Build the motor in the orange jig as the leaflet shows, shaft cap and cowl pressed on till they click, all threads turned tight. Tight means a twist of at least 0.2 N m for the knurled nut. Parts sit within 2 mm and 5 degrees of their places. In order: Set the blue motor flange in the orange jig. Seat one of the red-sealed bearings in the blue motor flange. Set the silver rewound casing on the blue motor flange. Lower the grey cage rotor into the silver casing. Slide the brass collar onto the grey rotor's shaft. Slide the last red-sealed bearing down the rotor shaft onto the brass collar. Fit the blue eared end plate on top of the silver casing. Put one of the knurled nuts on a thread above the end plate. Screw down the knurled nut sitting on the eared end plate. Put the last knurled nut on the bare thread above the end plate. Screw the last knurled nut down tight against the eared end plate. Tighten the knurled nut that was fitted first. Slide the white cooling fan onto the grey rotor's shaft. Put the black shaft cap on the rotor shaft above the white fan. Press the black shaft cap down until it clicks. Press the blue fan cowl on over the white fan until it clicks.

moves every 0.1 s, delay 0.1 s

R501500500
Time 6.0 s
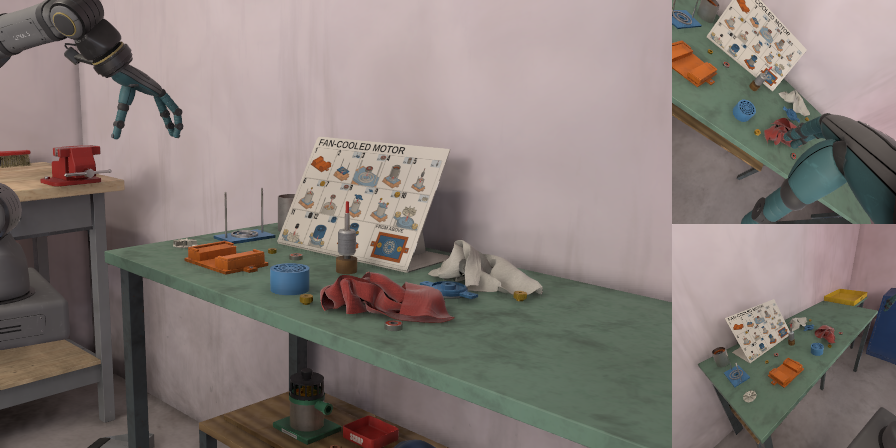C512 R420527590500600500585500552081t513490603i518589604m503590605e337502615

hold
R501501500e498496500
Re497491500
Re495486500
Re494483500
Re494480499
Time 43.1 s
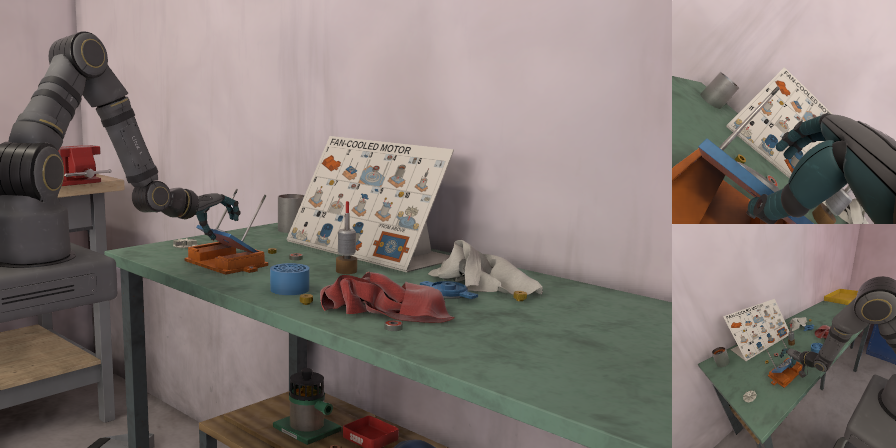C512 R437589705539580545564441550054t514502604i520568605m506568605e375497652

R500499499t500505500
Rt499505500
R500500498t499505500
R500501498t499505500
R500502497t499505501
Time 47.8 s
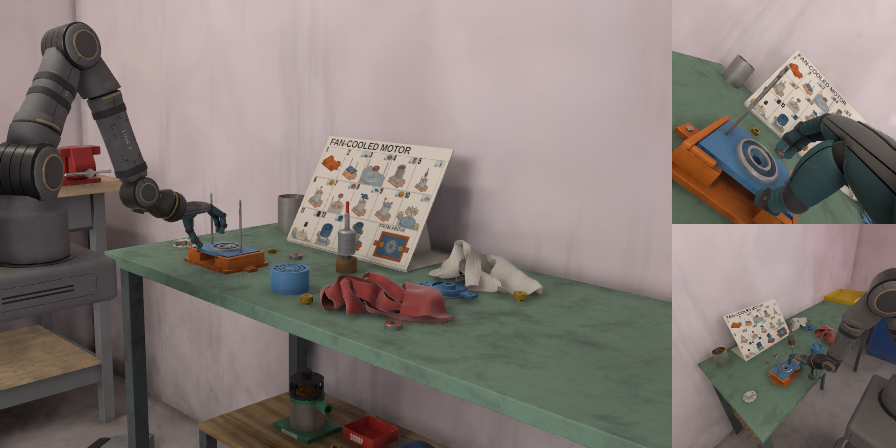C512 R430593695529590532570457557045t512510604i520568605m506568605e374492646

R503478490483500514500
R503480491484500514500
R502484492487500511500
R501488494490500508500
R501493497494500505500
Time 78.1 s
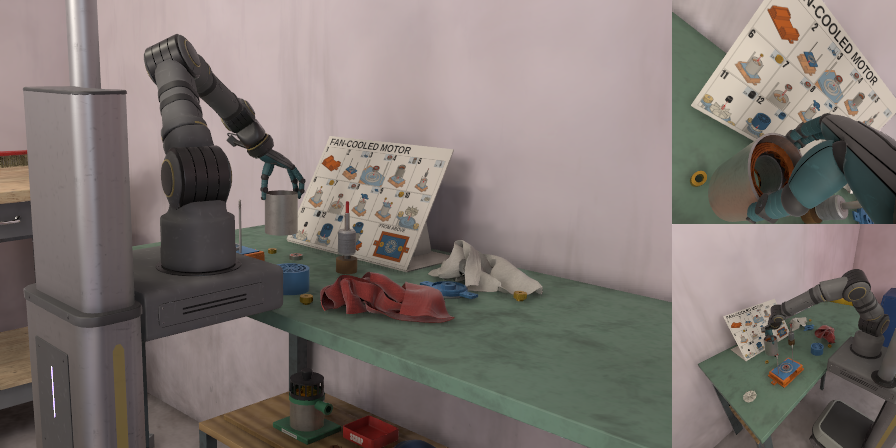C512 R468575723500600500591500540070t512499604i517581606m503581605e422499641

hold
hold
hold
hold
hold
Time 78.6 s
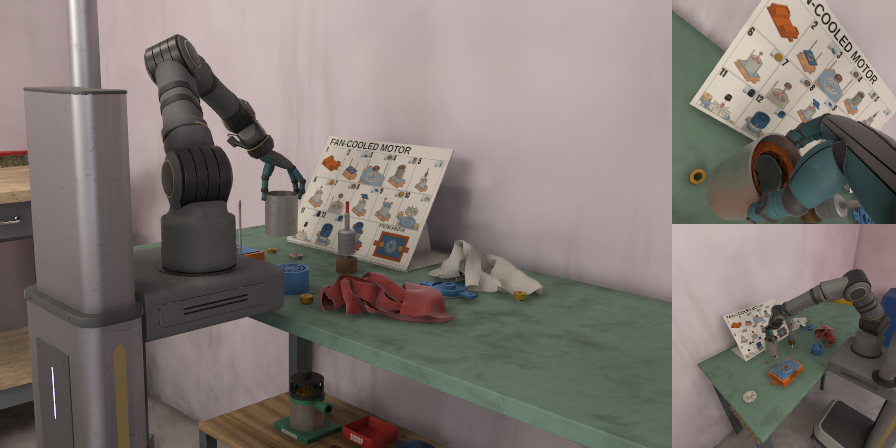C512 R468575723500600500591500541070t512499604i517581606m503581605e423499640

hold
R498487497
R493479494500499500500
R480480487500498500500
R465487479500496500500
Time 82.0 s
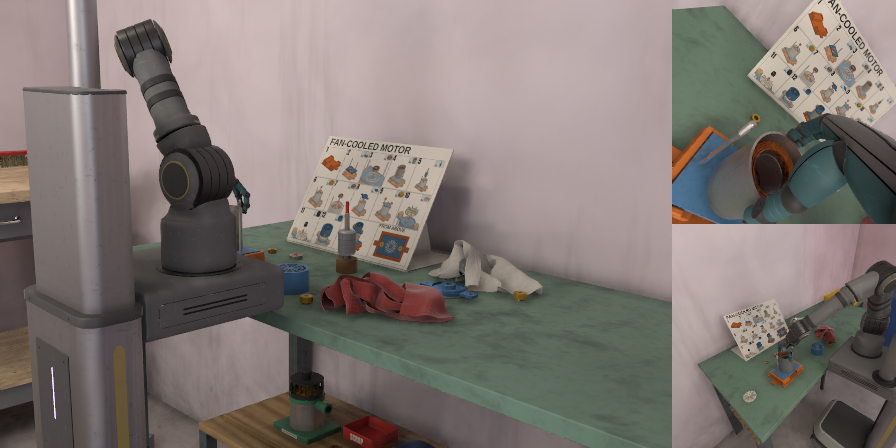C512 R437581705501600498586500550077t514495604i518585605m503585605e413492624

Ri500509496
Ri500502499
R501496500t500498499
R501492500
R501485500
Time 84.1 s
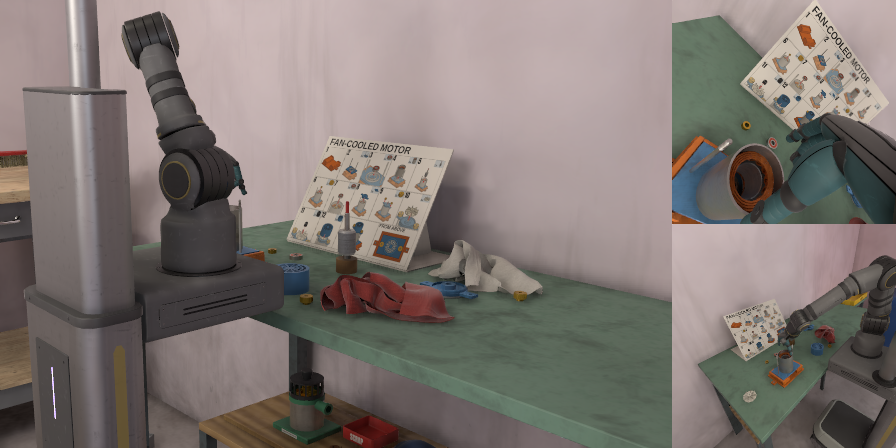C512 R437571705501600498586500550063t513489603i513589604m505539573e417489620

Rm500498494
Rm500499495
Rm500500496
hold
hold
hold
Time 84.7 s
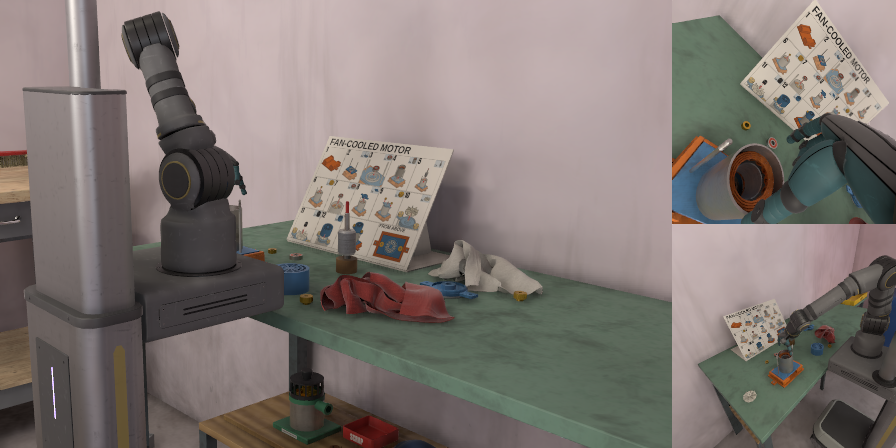C512 R437571705501600498586500550061t513489603i513589603m505537563e417489620

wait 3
R505490500t500508501i500491500
R511482501t500512497i500483491
R529480503t500515490i500483487
R546486504t500513487i501489489
R560493504t500510490i501491495
R567497502501500500500t500511495i501490499
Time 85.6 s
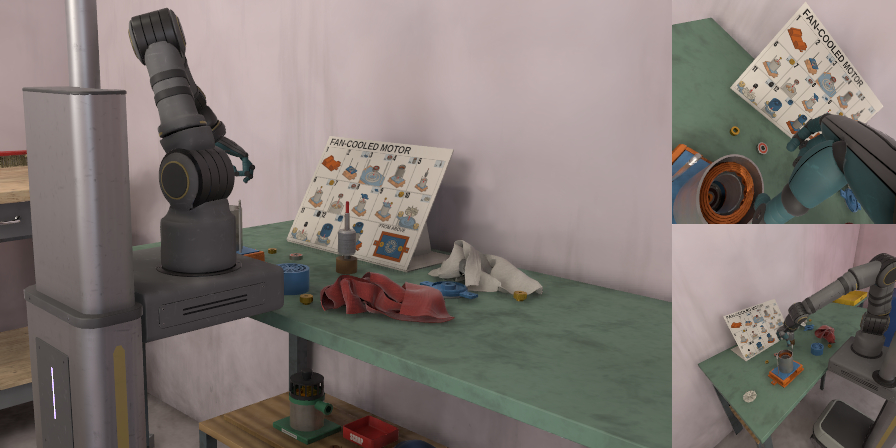C512 R445566706501600498586500550034t513506596i513569592m505537563e421487619

R569499499t501510498i501495500
R569500495501500501500t501505499i501496500
R568500491i500498500
R567500486
R564500479501500500500t500501500
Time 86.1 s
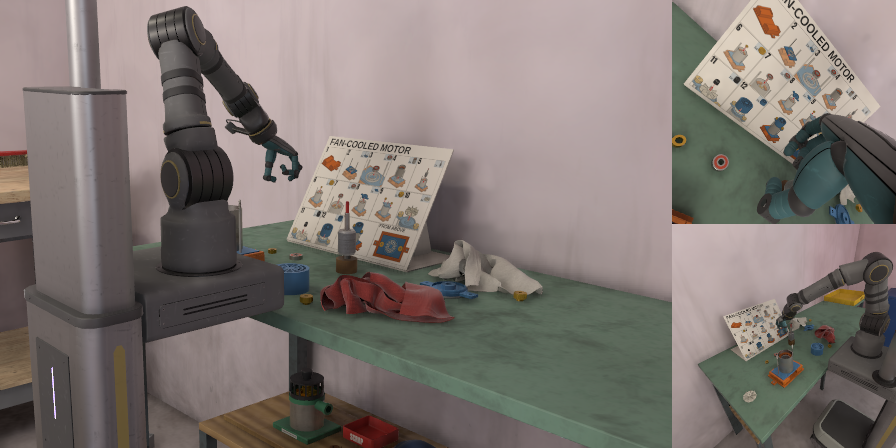C512 R473565705500600498586501550018t514518591i514559592m505537563e429486622

R562500473t499500500i500498500
R559500468t500505499i501494498m500500498
R555500468501500500500t500501500i500499500m500500499
R545501472t501501500i500502500m500500501
R533500480m500500501
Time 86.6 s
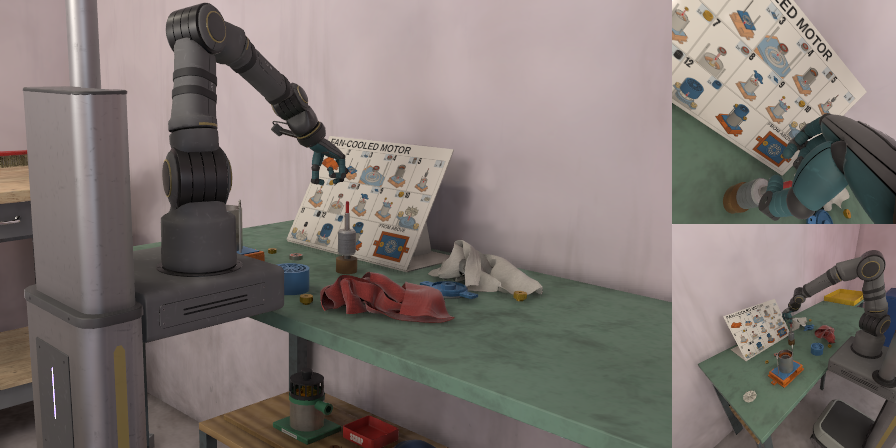C512 R499565694500600499586500551013t514520590i515555591m505537561e438485620

R519500488
hold
hold
hold
hold
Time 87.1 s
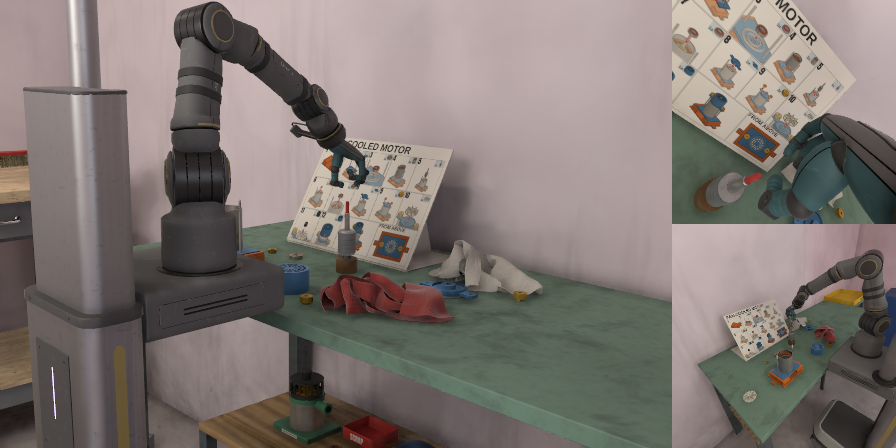C512 R508565689500600500586500550015t515520590i514559591m505537562e441484619

R500508500500500501500
R499517499
R499528499
R500535499
R500535500
R501529500
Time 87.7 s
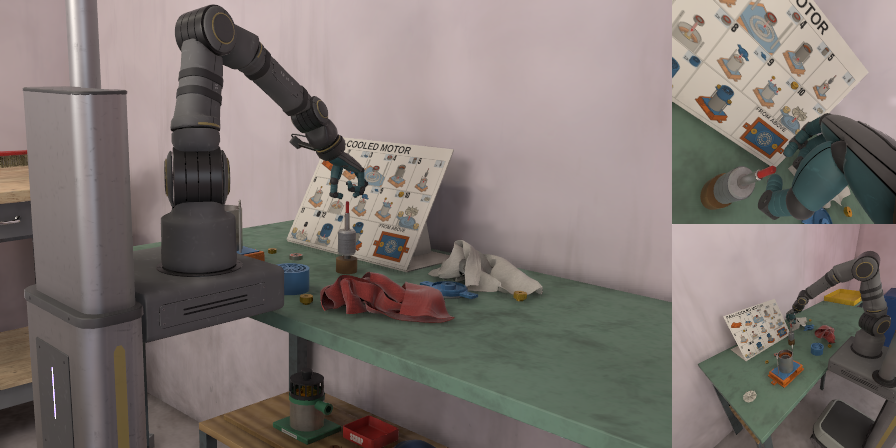C512 R507573689499600500586501550015t515520590i514559591m505537562e441486623

R500522500
R501516499
hold
hold
hold
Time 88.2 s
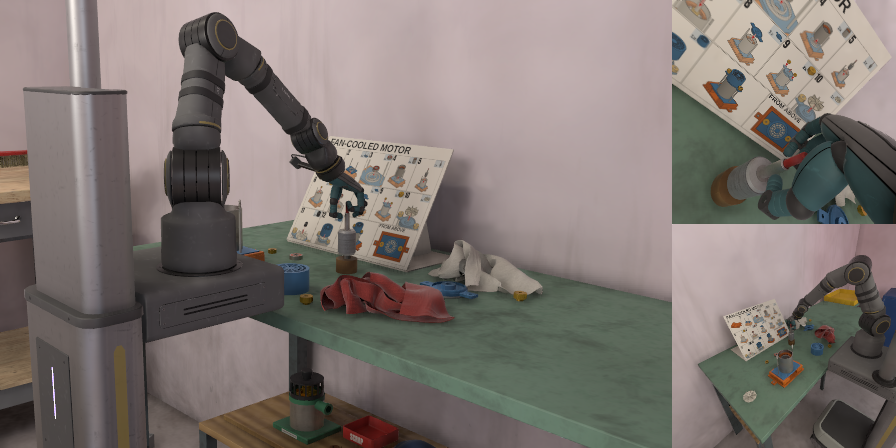C512 R507583689499600500586501550015t515520590i514559591m505537562e442489629

hold
Rt500505500i500496500
hold
Ri500496500
Ri500495500
Rt500501500
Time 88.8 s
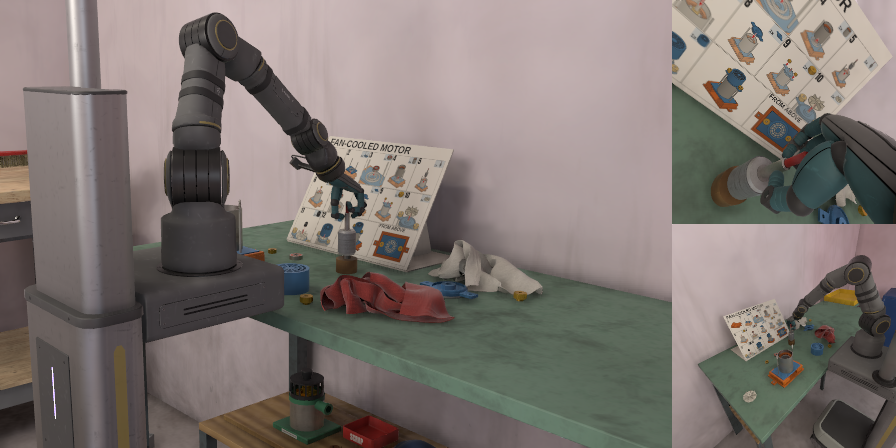C512 R507583689500600500586501550009t515524590i515555591m505537562e442489629

Rt500502500i501495500
Rt500502500i501495500
Rt500503500i500495500
Rt500503500i500497500
Rt500499500i500499500
Rt501507496i502492495m500500499
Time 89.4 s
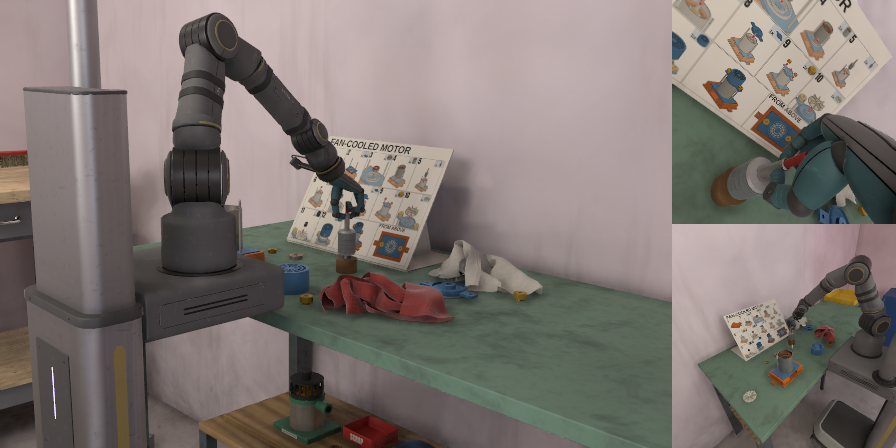C512 R507583689500600500586501550003t515527591i515548592m505537562e442489629

Rt502516490i504484488m500500497
Rt503522486i505480484
Rm500500497
R500500499t503522486i505479484m500500497
hold
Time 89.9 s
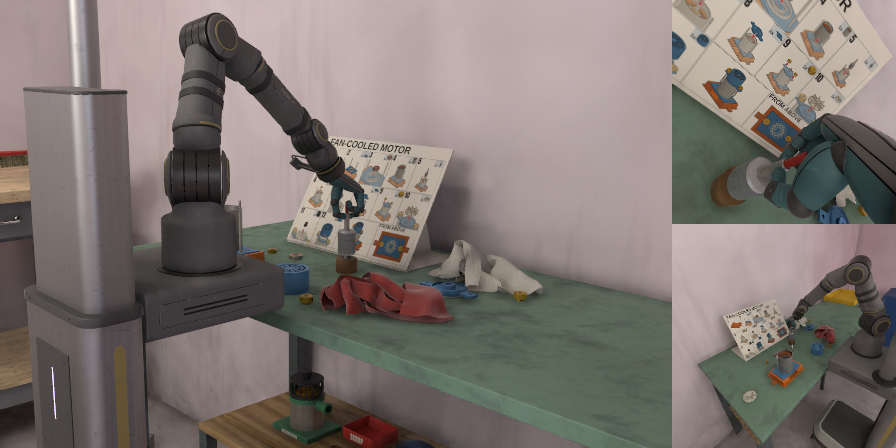C512 R507583689500600500586500550001t515528590i515547591m505537559e442489629

Rm500500497
hold
hold
Ri505479483m500500498
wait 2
R501495500m500501498
R501488500
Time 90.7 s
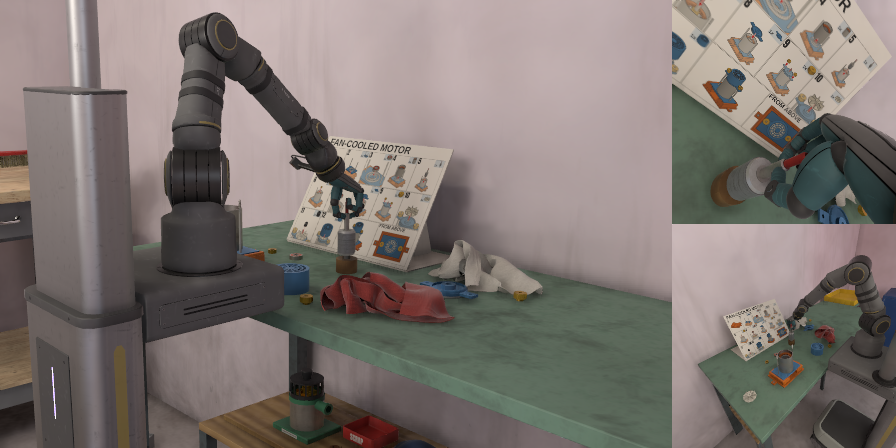C512 R507583689500600500586500550001t515528590i515547592m505537554e442489629

R501472500
R499457501
R492444505
R483441510
R470448519
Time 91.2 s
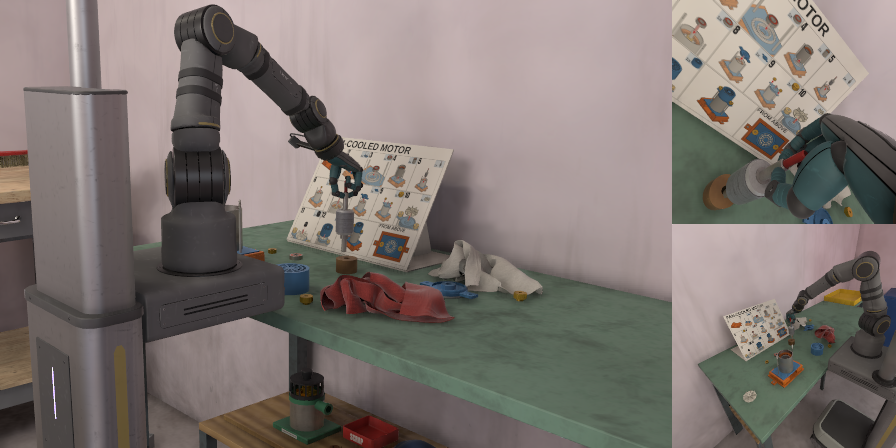C512 R506569690500600500586500551001t514528591i515547593m505538552e441486622

R459460526e489497489
R450471530500501500500
R444477530
R441480526
R440481522
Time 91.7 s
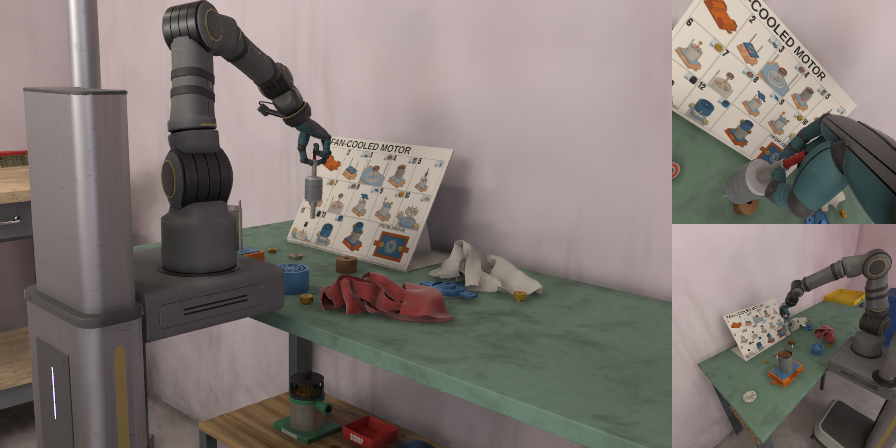C512 R486554701500600500587500550001t514528591i515547593m505538552e436484617

R438481516
R437480511
R435480504
R436481498
R437485494
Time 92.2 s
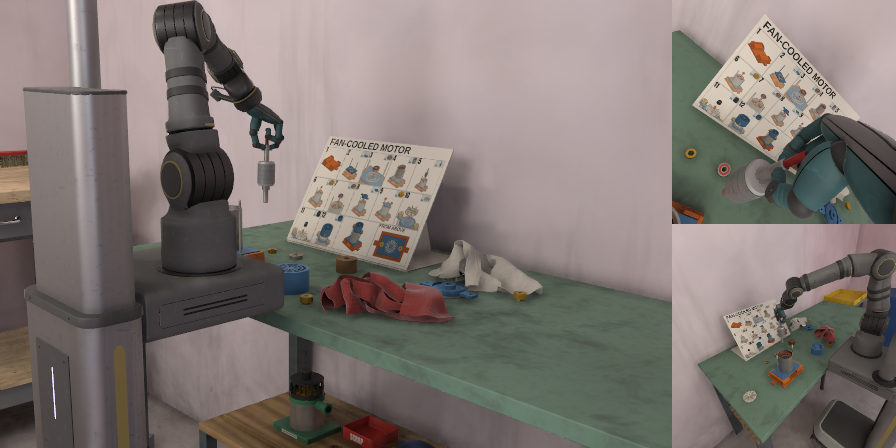C512 R459547707500600500587500550001t514529591i515547593m505538552e432484615

R442490492
R458501494
R475511496
R491512498500500500500t504522485i505479481
hold
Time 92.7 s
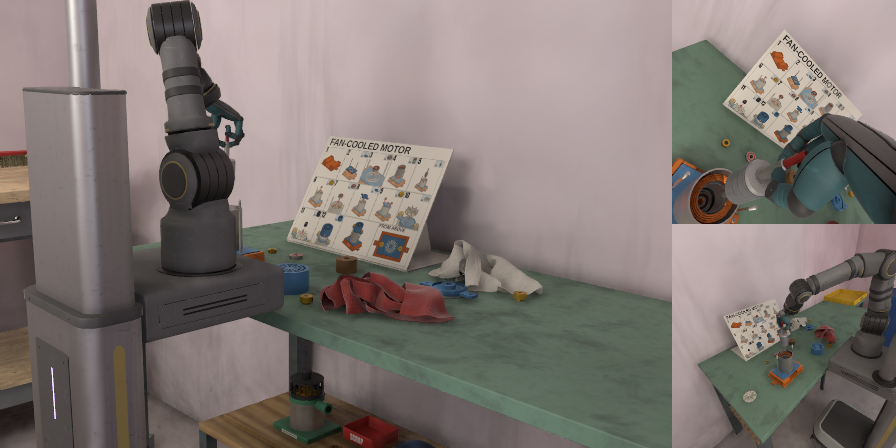C512 R439547705500600500587500550001t514529591i515547593m505538552e429484613

hold
hold
hold
R500500498502500499500
R498504497504500497500
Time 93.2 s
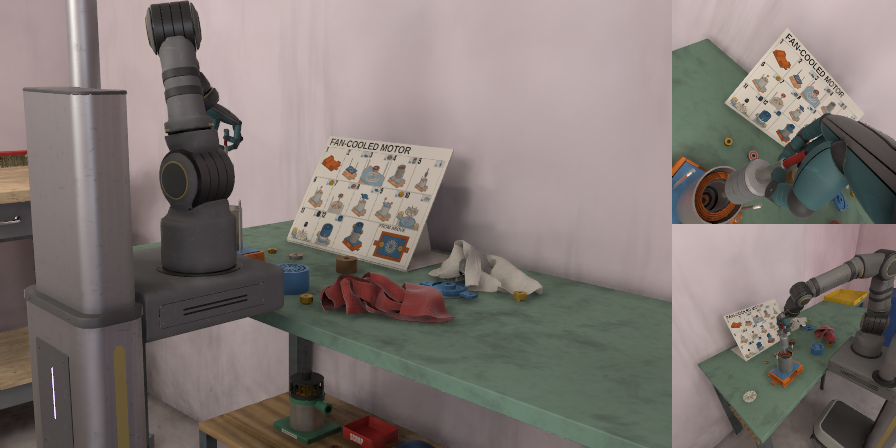C512 R439548705500600500587500550001t514529591i516547593m505538552e429484614

R498518497
R499531498
R500536499e485505508
R501532499
R501525499
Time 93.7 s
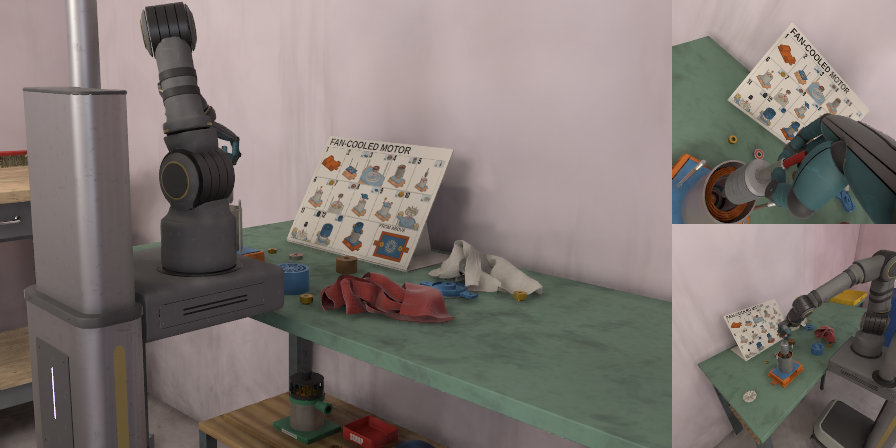C512 R438559705503600503587496550001t514529591i516547593m505538552e426485615

R502520499
R502518499
R501518499
R501515499
R501512500
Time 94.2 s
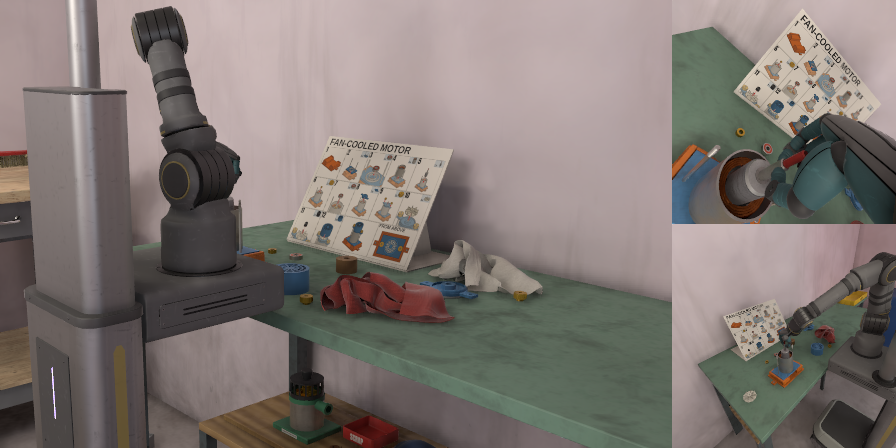C512 R438569705503600503587496550001t514529591i516547593m505538552e422487618

R501509500
R501507499
R501504499
hold
hold
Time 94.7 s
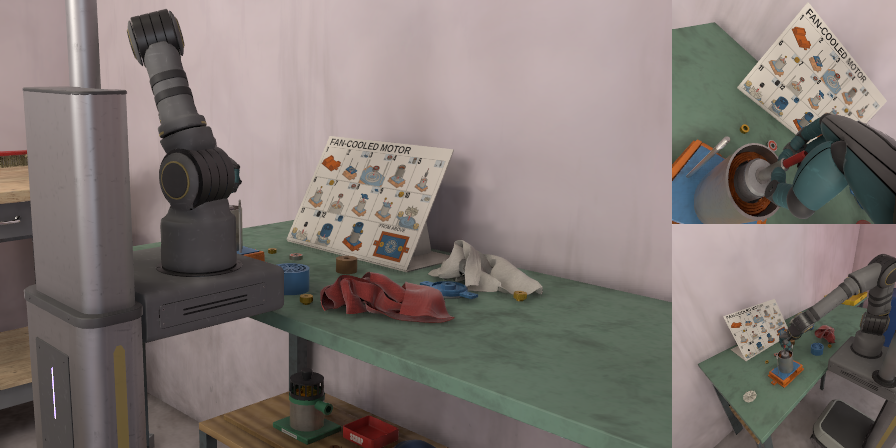C512 R438573705503600503587496550001t514529591i516547593m505538552e420488619

hold
R500501499
R500505499
R500509499
R500511499
R500511499
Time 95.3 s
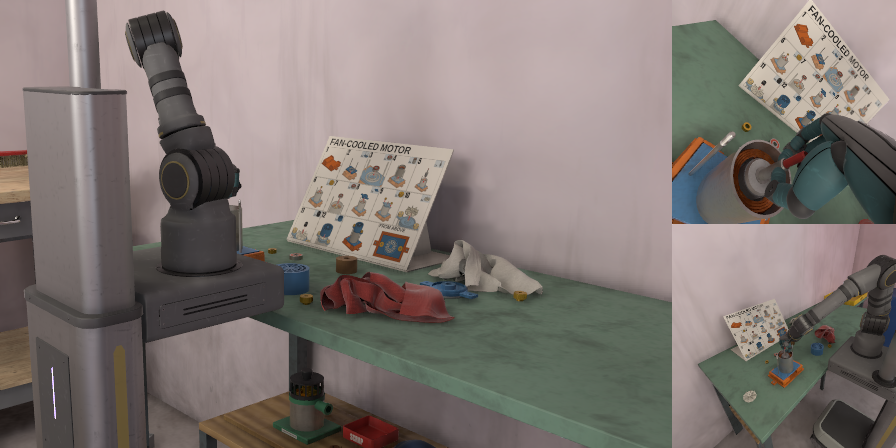C512 R438576705503600504587496550001t514529591i516547593m505538552e419489620

R501509499
R501505499
hold
hold
R500501499t503517489i504482486
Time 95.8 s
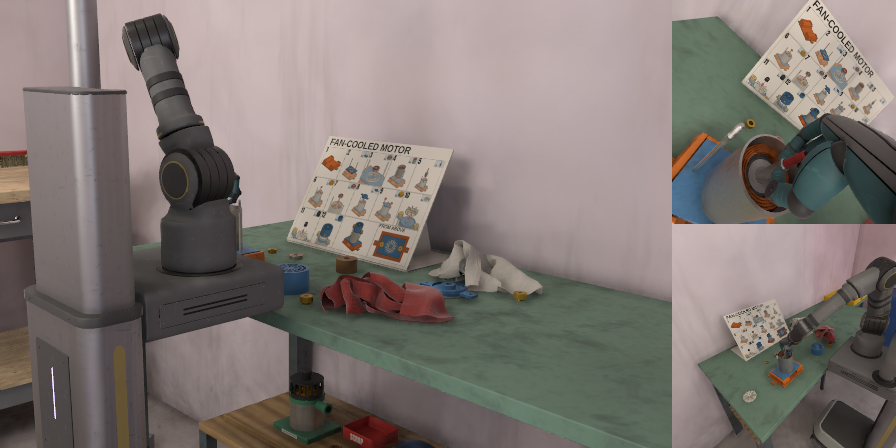C512 R438579705503600504587496550001t514529591i516547593m505538552e417490622

Rt501506497i501493496
Rt500499500i500501500
Rt500498500
R501500499t500498500i500502500
Rt500497500i500502500
Rt500495500i499506499m500500502
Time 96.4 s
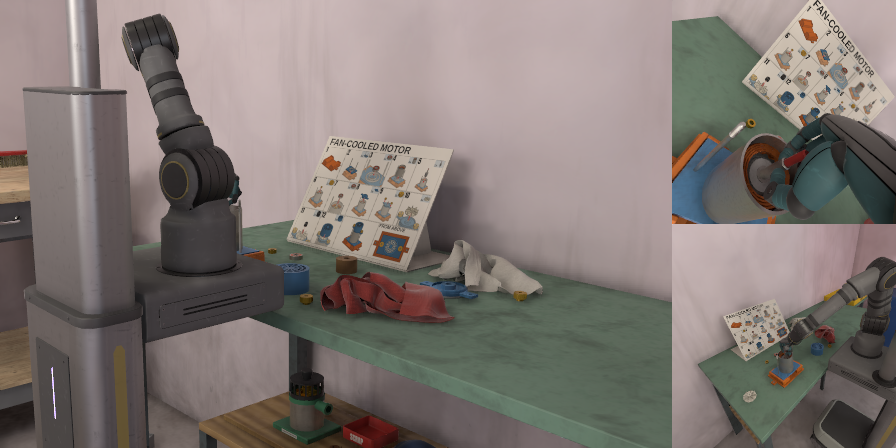C512 R438579704503600504587496550004t514527591i515549593m505538552e417490622

Rt500494500i499509499m500499505
Rt500497500i499506499m500500505
Rm500500505
R501498500m500500505
R501491500i500499500
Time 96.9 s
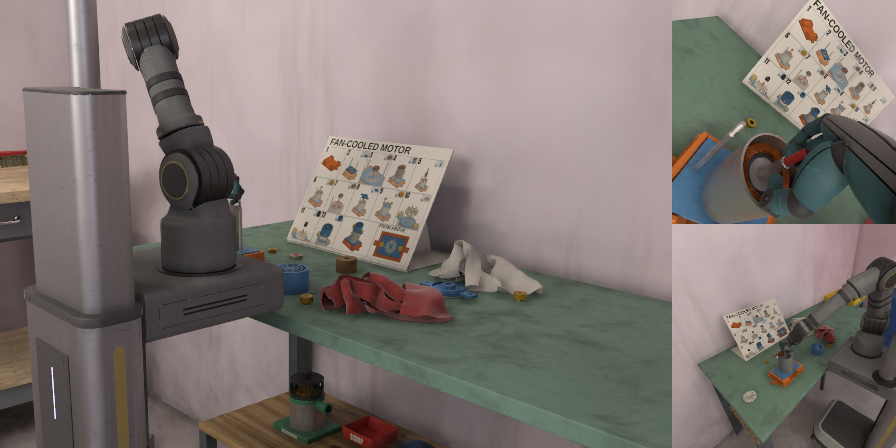C512 R438579704503600503587496550013t514522590i514557592m505537558e417490622

R501482500m500499503
R502470500
R502461500m500500501
R501462500
R501469499
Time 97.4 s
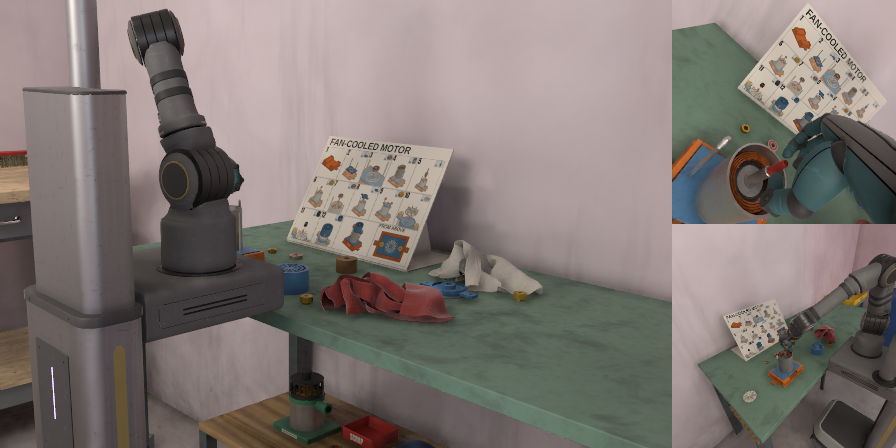C512 R438571705503600504587496550012t514522590i514557592m505536562e421487619

R501481499
hold
hold
hold
hold
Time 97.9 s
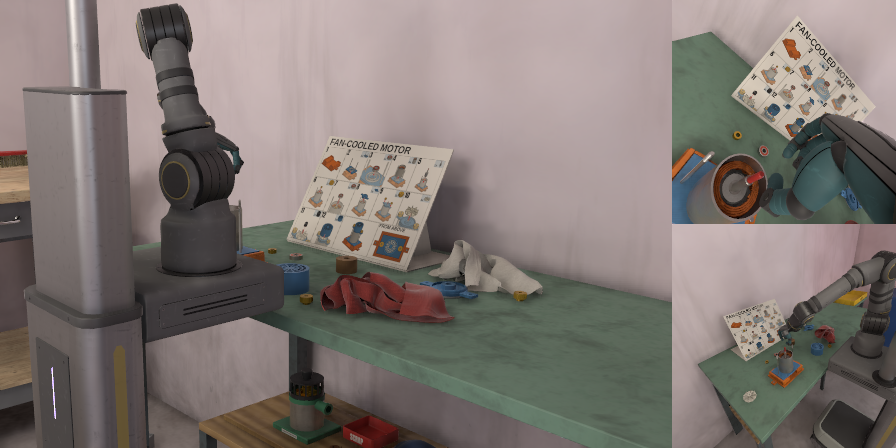C512 R438563704503600503587496550012t514522590i514557592m505537563e424485616

R502500500t500500501i500501502
Rt500495507i499508509m499501510
Rt500483513i501520513m499509527
Rt500474512i504527510m499533539
Rt499474505i504521503m501550530
Ri505511499m501539514
Rm501524502
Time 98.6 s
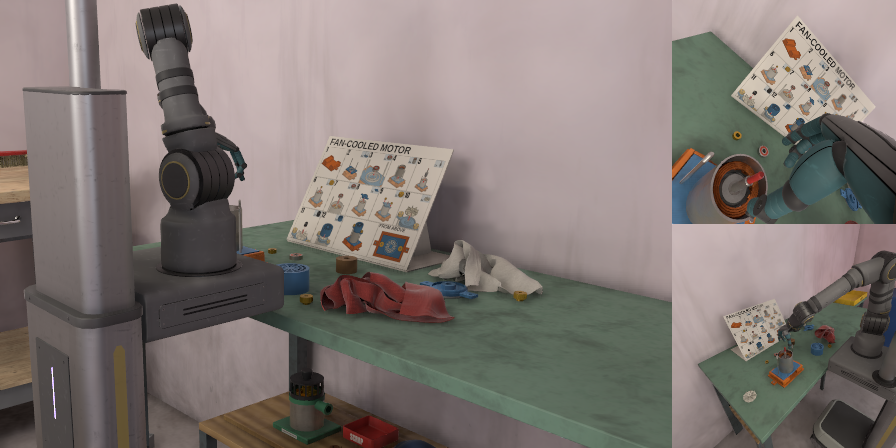C512 R438563704503600503587496550066t514497605i517586605m504565603e424485616

Rt499497499
hold
hold
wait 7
R502490501t500504501i500499500m500499500
R504481503500502500500t500512502i500494501m500493500
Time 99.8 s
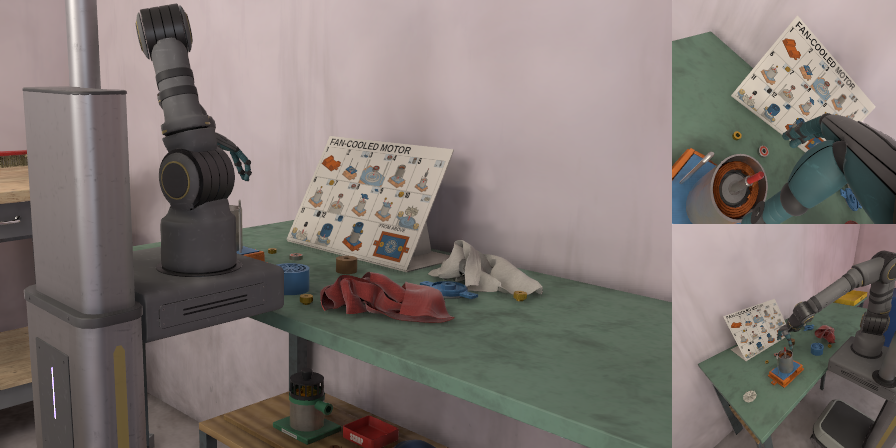C512 R438563704503600503587496550081t513490603i520589604m505589605e424485616

R511480511500507500500t500517501i500488501m500488500
R519487520500513501500i500487500m500488500
R526505529500518501500t500511500i500489500m500488500
R530520533499520501500i500489500m500488500
R531531534499521501500t500508500i500490500m500489500
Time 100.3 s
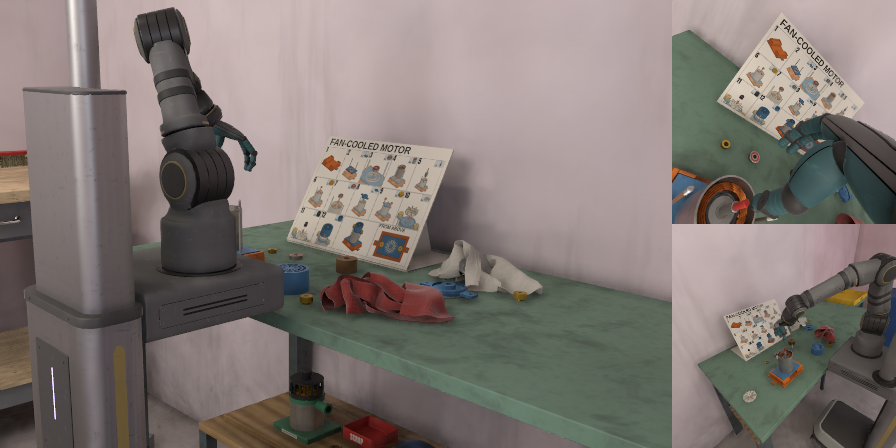C512 R443558710502600503592497539055t513507604i520574605m505575605e422488621

R531536534500521501500t500510500i500498500m500499500
R531540533500521501500t500501500i500499500m500499500
R530544531500521501500t500502500i500497500m500497500
R527549528500518501500t501511498i500491499m500491498
R523554524500516501500t500501500i500499500m500499500
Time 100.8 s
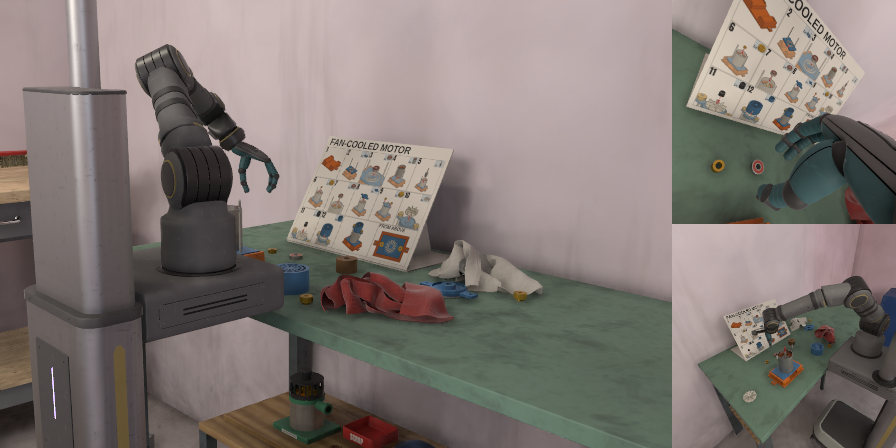C512 R456573725502600501600498508039t513515605i520566606m505566605e418506645

R517556518501511501500t500497500i500501500m501500500
R512555512501508501500m500502501
R507545506t500497500
R504533503
R502518501500501500500
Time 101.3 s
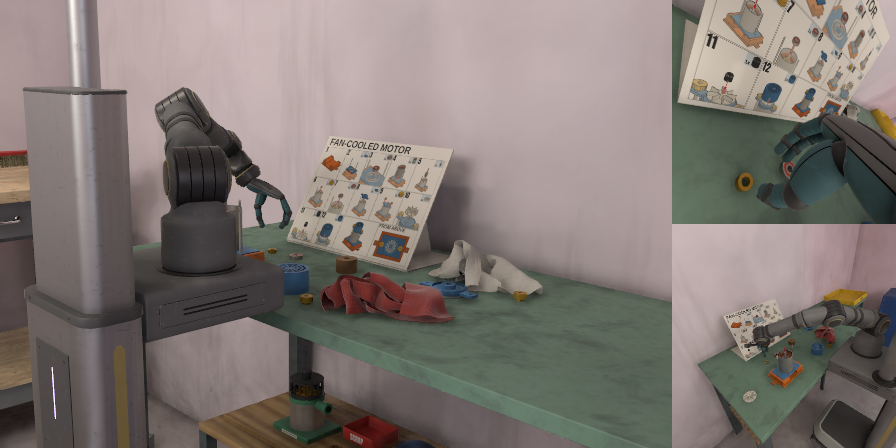C512 R463596732501600500600499491036t513515604i520564605m505564605e424525658

R501508500
hold
hold
hold
R500506499500500501500
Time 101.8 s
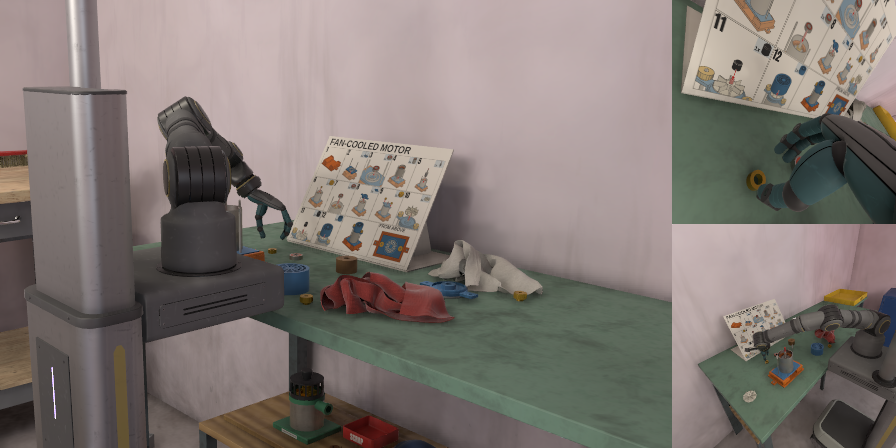C512 R463601733501600500599499490036t513515604i520564605m505564605e424529659

R499513499
R499518499
R499518499501499501500
R500516499
R501513500
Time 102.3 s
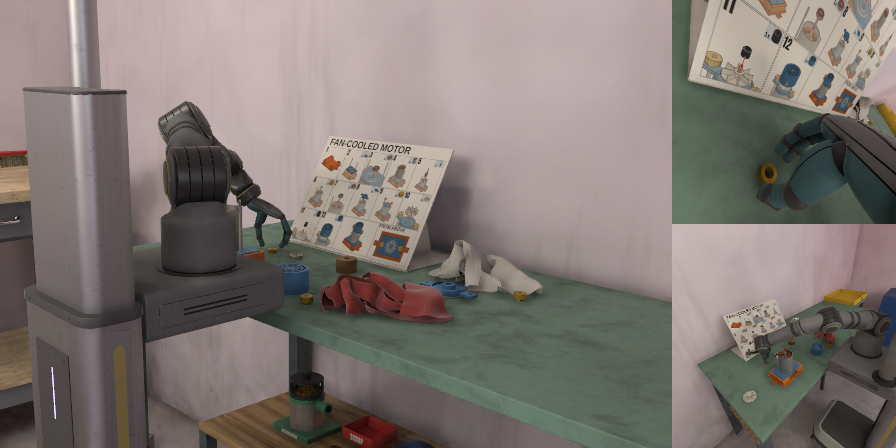C512 R462607733500600500600500490036t513515604i520564605m505564605e424531660

hold
R501503500
hold
hold
Rt500505500i500495500m500495500
hold
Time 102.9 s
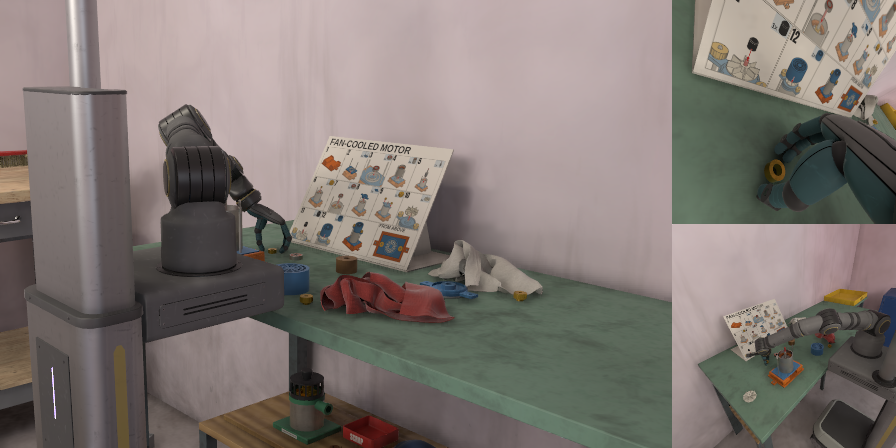C512 R462609733500600501600501491036t513515604i520563605m505564605e424532660

R501500499t500505500i500495500m500495500
Rt500504500i500495500m500495500
Rt500504500i500495500m500495500
Ri500495500m500495500
Rt500504500i500495500m500495500
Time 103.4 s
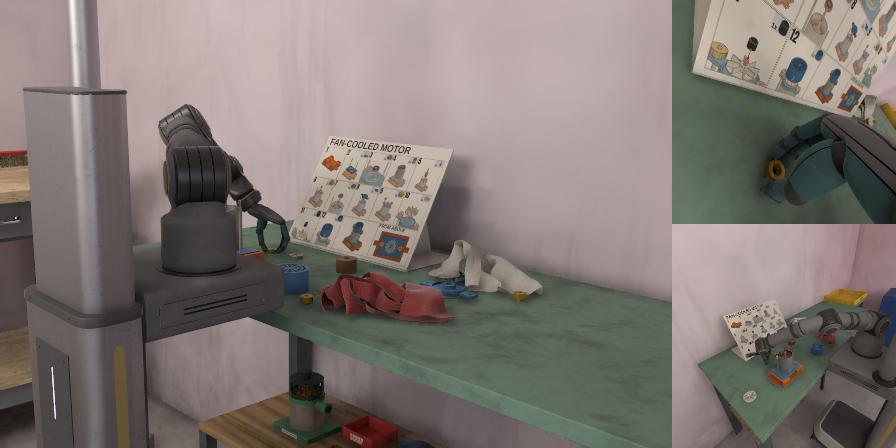C512 R462609733500600501600501491021t513522604i520555605m505556605e424532660

Rt500504500i500495500m500495500
Rt500499500i500494500m500497500
Rt500502499i500498499m500499499
Rt500507499i499498499m500498499
Rt501512497i499497498m500496498
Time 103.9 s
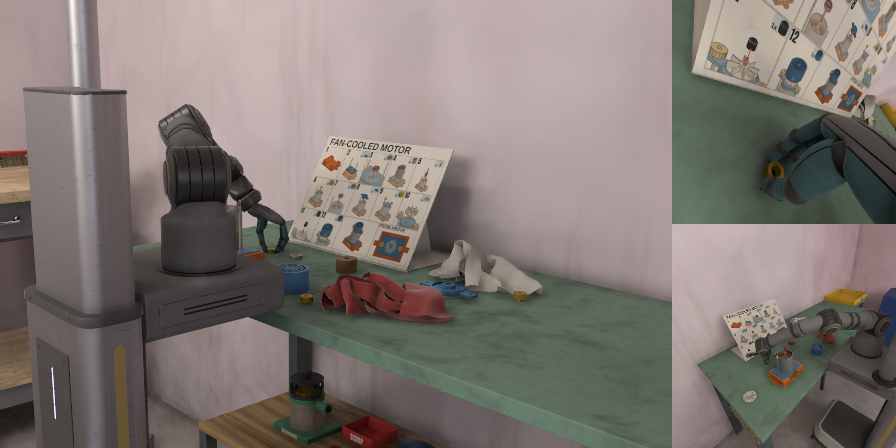C512 R462609733500600501600501491016t513523604i520551606m505552605e424532660

Rt501512497i499496499
Rt501512497i499494498m500494498
Rt501511497
hold
hold
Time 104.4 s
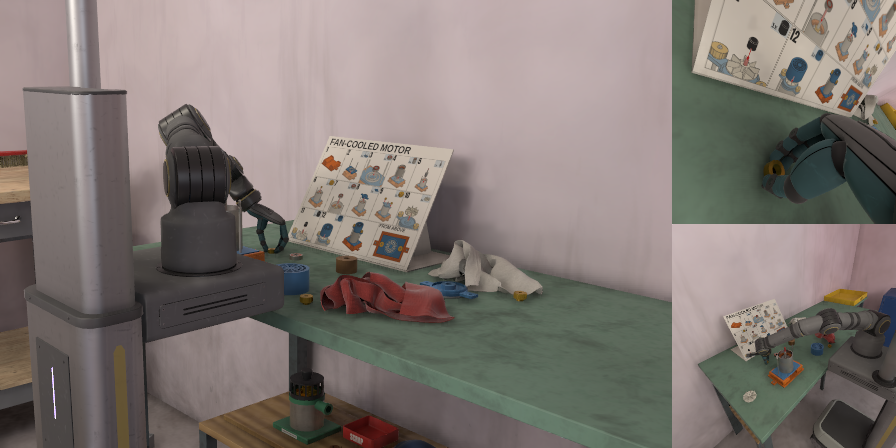C512 R462609733500600501600501491014t513525604i520551605m505552605e424532660

R500489499
R500476499
R498458496
R495445493500499500500
R489439486499497500500
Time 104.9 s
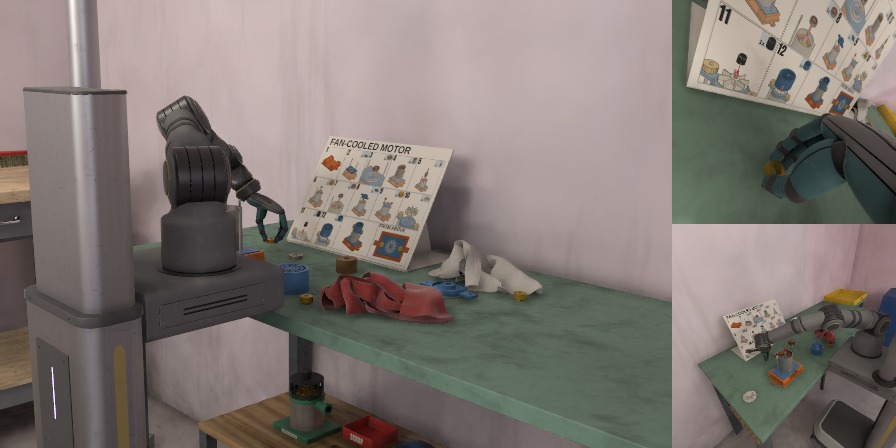C512 R462600732500600501600501491014t513525604i520551605m505552605e424528659

R483438480499496500500
R477442472499495500500e481453465
R472447466500494500500
R469452462500492500500
R467456460500492500500
